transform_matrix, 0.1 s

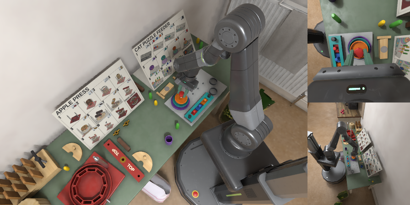R 407 118 115, -12 23 -97, 91 42 -1, 28. Base. Camera -38 448 1068, 43 -15 -89, -39 -92 -3
matrix: -0.408 0.906 -0.118 0.407 0.876 0.424 0.231 0.118 0.260 -0.009 -0.966 0.115; gripper: 0.028
base: 0.000 0.000 0.000

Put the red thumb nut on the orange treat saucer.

matrix: -0.410 0.906 -0.107 0.406 0.875 0.424 0.234 0.118 0.258 0.002 -0.966 0.113; gripper: 0.001
